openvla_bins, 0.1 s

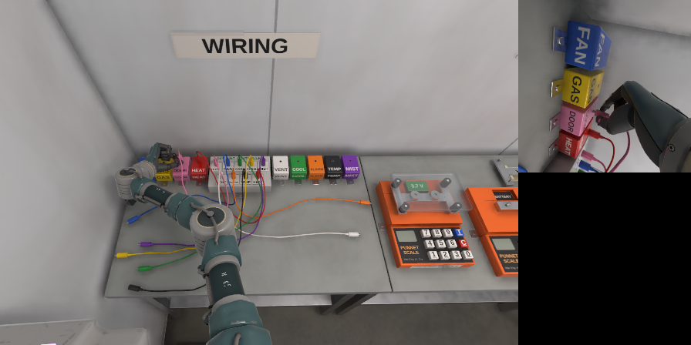R -278 -46 1028, 73 -7 68, -52 -70 49, 2, tips 16 34 124, 16 58 126, 7 45 62, -10 43 56, -22 42 51. Base. Camera 910, 1 -54 -84

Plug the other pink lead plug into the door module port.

128 128 128 128 128 128 1 128 130 127 128 126 127 128 128 128 128 128 128 128 128 128 128 128 128
